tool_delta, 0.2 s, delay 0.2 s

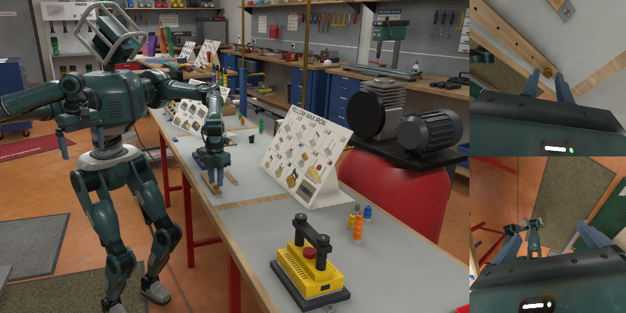R -477 390 1090, 0 100 0, -64 0 -77, 110. L -75 574 1244, 0 100 1, 76 1 -65, 32. Base. Camera 622, 0 36 93, 100 1 0

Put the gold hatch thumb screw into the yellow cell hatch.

R500500500 L500500513 B500500500
